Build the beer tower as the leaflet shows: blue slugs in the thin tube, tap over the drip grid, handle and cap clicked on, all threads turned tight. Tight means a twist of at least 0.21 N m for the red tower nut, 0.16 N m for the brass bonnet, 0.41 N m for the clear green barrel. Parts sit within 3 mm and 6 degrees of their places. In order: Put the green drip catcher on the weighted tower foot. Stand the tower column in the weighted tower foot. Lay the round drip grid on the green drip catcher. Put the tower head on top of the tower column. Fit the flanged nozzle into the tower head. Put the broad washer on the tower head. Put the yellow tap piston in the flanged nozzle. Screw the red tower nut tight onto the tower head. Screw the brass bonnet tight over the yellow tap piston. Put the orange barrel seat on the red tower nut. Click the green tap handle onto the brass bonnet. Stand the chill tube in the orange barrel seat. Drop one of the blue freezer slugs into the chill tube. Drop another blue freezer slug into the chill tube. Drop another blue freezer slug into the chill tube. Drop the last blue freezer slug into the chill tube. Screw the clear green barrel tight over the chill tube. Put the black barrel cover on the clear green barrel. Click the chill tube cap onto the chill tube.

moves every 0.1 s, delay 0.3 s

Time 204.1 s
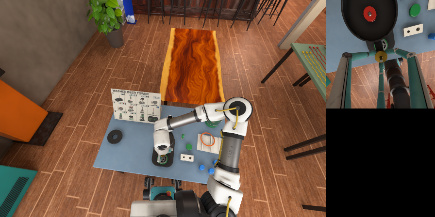C558 R500732305500600500563500422033t500478698i523509699m483513699e576616320

R499496498t500499500i501501500m498501500
R499495499t500499500i501502500m498501500
R499493499t500496500i502503500m495502500
R499487499t500488500i507507500m489504500
R499480499t500483501i510510500m485506500
R499469499t500482501i513511500m483507500e510484488
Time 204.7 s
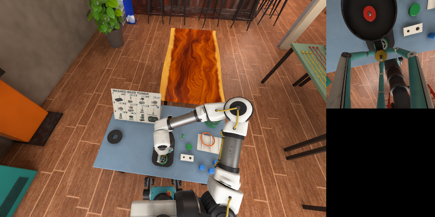C558 R500731304500600500562500422039t500475699i526510700m481515699e576616319

R499460499t500483500i514510499m483508500
R502459500500501499500t500484500i515509500m484508500
R506466501t500483500i515509500m484509500
R516478506t500483500i515509500m485509500
R528489510500502500500t500483500i515509500m484509500
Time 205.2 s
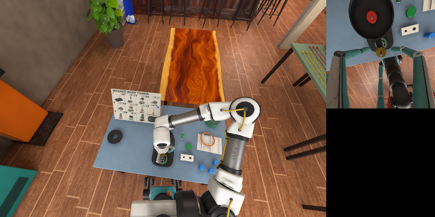C558 R499721305500600500562500421080t500452700i541523700m461523699e579611316

R538496514t500488500i512507500m488507500
R544499516500503500500
R544501517500503499500e546514478
R542503516500503499500t500499500e543514477
R540506515500503499500e539514477
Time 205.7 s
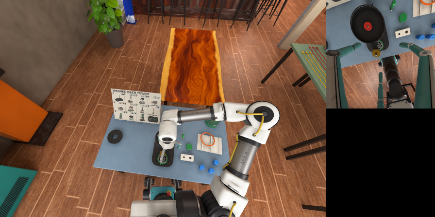C558 R507712307500600500560500420131t500427700i562535700m438536700e592609309

R538509514500503499500
R538512514500503499500
R537514514501503499500
R538517515501503500500
R539520515501504500500e533532478
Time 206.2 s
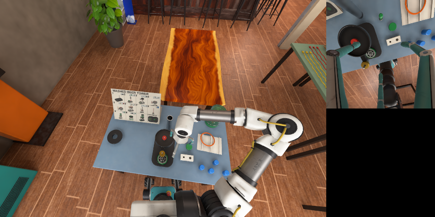C558 R527714315500600500556500417141t500423700i567538700m434538700e610616299

R542525516500504499500e533536478
R545530517500505499500e531540477
R547534518500505499500e528541476
R549537518501505499500
R549538518501505499500
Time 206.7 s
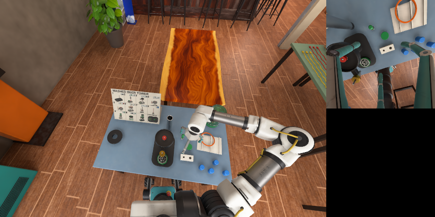C558 R544722323500600500552500415141t500423700i567538700m434538700e624627291

R549538518501505499500e519530476
R549538518500505499500
R549538518500505500500
R547536518501504500500
R545535517501504499500
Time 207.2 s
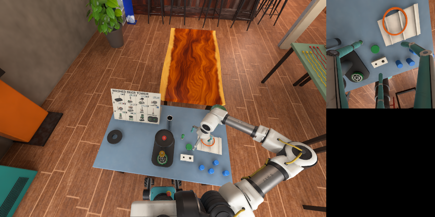C558 R566739331500600500545500411141t500423700i567538700m434538700e634642280

R539532515501503499500
R533529512e503516494
R526527509501502500500
R521525507
R514523505
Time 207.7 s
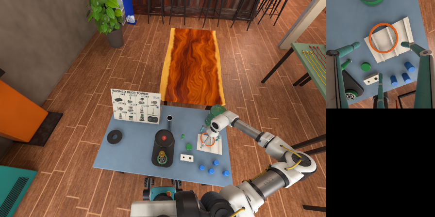C558 R586755339500600499540499408141t500423700i567538700m434538700e638650274

R508520504
R504513501
hold
hold
hold
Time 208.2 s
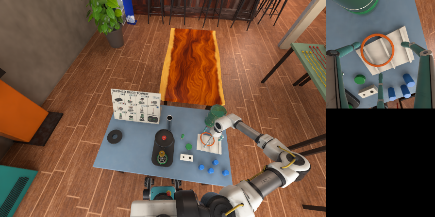C558 R595768343500600499538500408141t500423700i567538700m434538700e638656275

hold
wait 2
R497499501500516500500
R496498502500531500500
R495498503500543500500
R495498503500545499500
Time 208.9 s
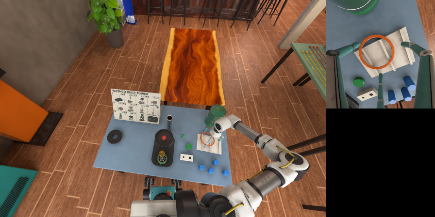C558 R596769343500600500538500408141t500423700i567538700m434538700e638657275

R495498503500546499500e497499507
R495498504500543500500e497497507
R496498503500530500500e499498503
hold
hold
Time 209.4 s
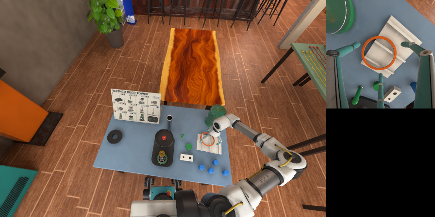C558 R594769345500600500488500401141t500423700i567538700m434538700e637657277

hold
R499499499500500500500
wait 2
R500505499499500503500
R501511500498500506500
R502515500496500508500
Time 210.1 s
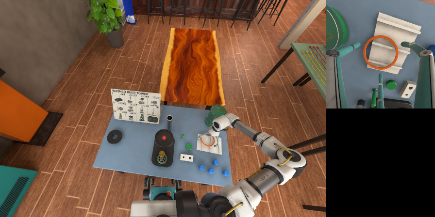C558 R594769345500600500456500410141t500423700i567538700m434538700e636656278

R502514500496500508500
R500508500498500506500
hold
R499499499500500501500
hold
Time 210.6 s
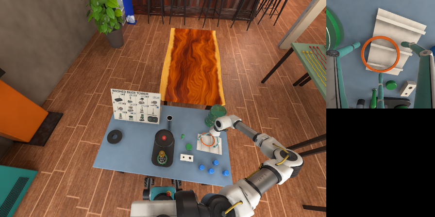C558 R594774345491599495457491410141t500423700i567538700m434538700e636659278

Ri500501500
Rt500502500i498500500m502499500
Rt500508500i493497500m507496500
Rt500512500i490494500m510494500
Rt500512500i490494500m510494500
Rt500503500i496498500m504498500
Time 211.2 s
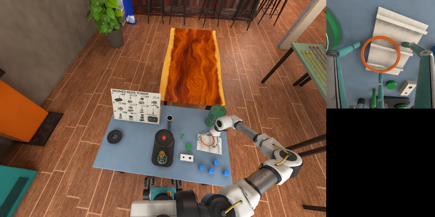C558 R594774345489599495457491410139t500424700i566538700m435538700e636660278

Rt500506501i491495501m509495501
hold
Rt500508500i490494500m510494500
hold
hold
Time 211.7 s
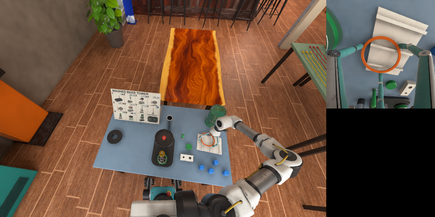C558 R594774345489599494457490410119t500434700i557533700m443533700e636660278

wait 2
R498491499502500497500
R497483498503500494500
R495476497504500492500
R492474495504500491500
R488473493
R484473491
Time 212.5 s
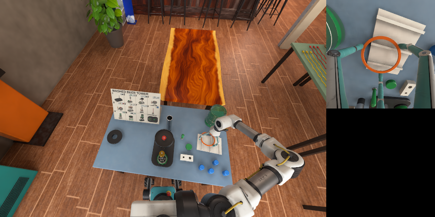C558 R593772345492600496457493410118t500435699i557533699m444533699e636659277

R479474489e500491499
R475475487
R469473484
R463471481
R457469479
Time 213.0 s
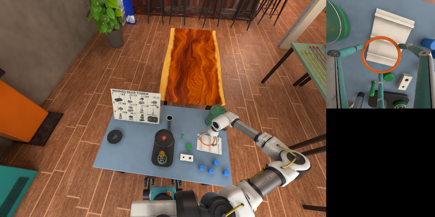C558 R588760342500600500456500410118t500435699i557533699m444533699e637655276

R452467478
R448464479i492494501m508494501e490485518
R446463480
R445462483
R446462485
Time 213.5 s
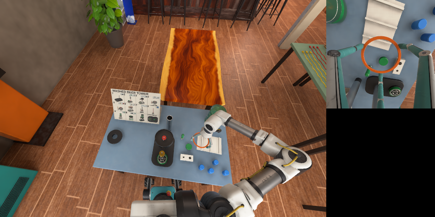C558 R570748334500600500456500410118t500435699i557533699m444533699e636651278

R450466488
R454470492
R458477496
R460484498
R459490501e473489527
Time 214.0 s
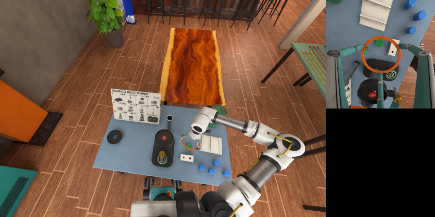C558 R550732327500600500456500410118t500434699i557533700m444532700e628641290

R455494504e467489530
R447496508
R440499510
R438499512
R443499511
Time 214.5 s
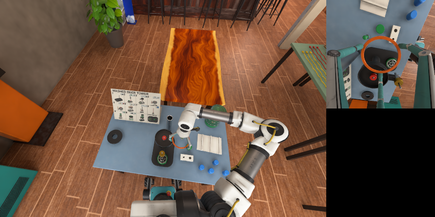C558 R529726328500600499456500410118t500434699i557533700m444532700e614636304

R455498509
R469498506
R483498503
hold
hold
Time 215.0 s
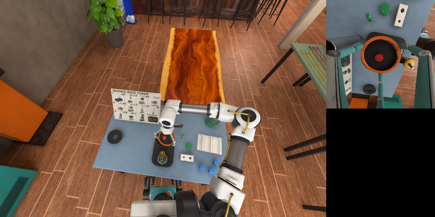C558 R507726333501600499456500410118t500434699i557533700m444532700e593634319

R499499499
hold
hold
hold
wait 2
R499500499501500499500
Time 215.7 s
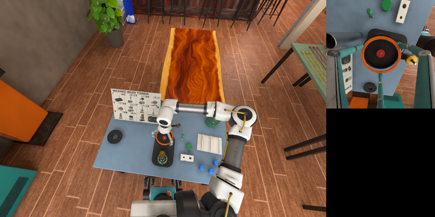C558 R504726333500600500456500410118t500434699i557533700m444532700e589634321

R498501499503500497500
R498502499504500496500
R498503499
R499504499e496497500
R499505499e499499500
R499505499
R499504499
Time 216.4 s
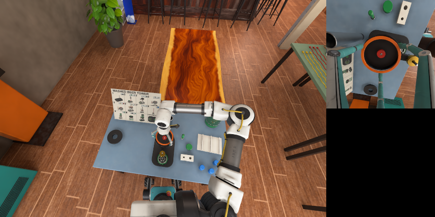C558 R504727334503600503456504410118t500434699i557533700m444532700e587633322

R499504498
hold
R499499499
hold
hold
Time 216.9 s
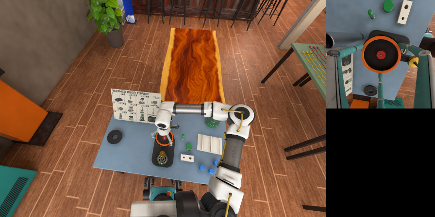C558 R504728333503600503456504410118t500434699i557533700m444532700e586632322

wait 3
Rm508496500
Rt500503500i496497500m504498500
Rt500499500i501500500m499500500
Ri501501500m499500500
Rt500498500i501501500m498501500
Rt500498500i502501500m498501500
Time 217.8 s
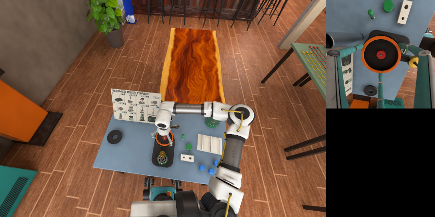C558 R504728333503600503456504410120t500433699i558533700m443533699e586632321

Rt500497500i503501500m497501500
Rt500494500i505503500m495503500
hold
hold
hold
Rm499501500
